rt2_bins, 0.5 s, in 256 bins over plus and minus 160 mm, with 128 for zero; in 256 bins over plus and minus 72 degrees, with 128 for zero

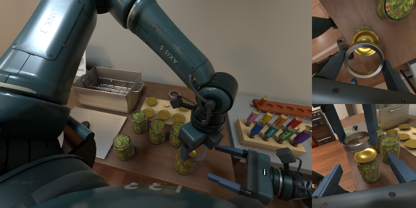R 333 -10 135, -7 96 -26, 100 7 -1, 88. L 320 57 161, 1 0 -100, 91 -41 1, 71. Base. Head 33 43. Camera 98 46 519, 61 40 -68, 55 -83 0

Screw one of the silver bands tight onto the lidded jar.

0 127 153 100 128 128 128 50 129 130 119 128 128 128 124 128 128 128 128 128
